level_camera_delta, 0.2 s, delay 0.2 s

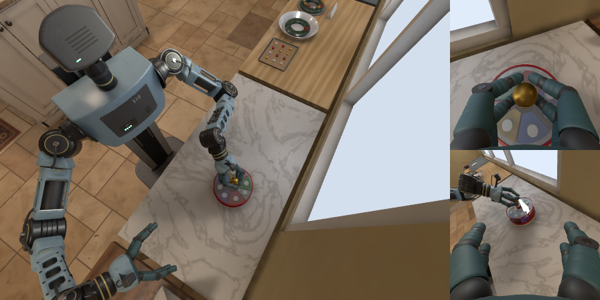R -180 648 -35, 67 53 53, 43 30 -85, 112, tips 19 -66 131, 19 66 131, -19 66 131, -19 -66 131. L 52 804 194, 42 68 -59, -81 0 -58, 6, tips 19 12 129, 19 -10 129, -19 -17 131, -19 17 131. Base. Camera 946, 1 92 39, 100 -1 0

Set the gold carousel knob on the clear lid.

R500500500500500500500 L500509501500500500494t500496500i500506498m500514495r500487495 B500500500
